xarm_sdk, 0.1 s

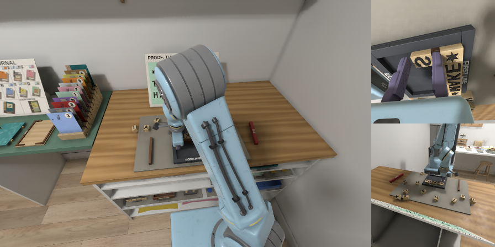R 463 161 43, 0 0 -100, 100 0 0, 35. Camera 20 175 620, 68 -8 -72, -12 -99 0
arm.set_servo_cartesian([462.7, 160.8, 43.4, 179.8, -0.1, 89.8])
arm.set_gripper_position(418)

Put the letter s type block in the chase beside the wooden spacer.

arm.set_servo_cartesian([463.2, 160.7, 43.8, 179.7, -0.2, 89.8])
arm.set_gripper_position(518)
